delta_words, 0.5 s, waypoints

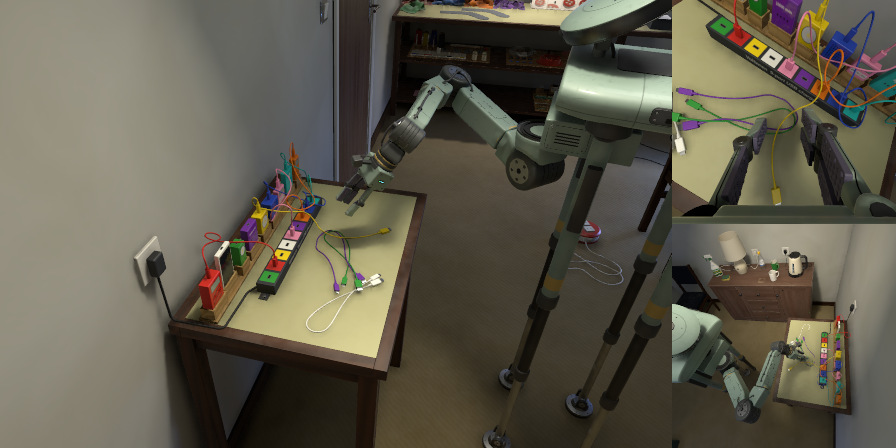R 33 745 1131, -58 82 -1, -27 -18 95, 44. Base. Camera 872, 0 58 81, 100 0 0

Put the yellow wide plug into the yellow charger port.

R right 64 down 30 away 15 tipaway 5 ccw 12 tipright 30 B500500500
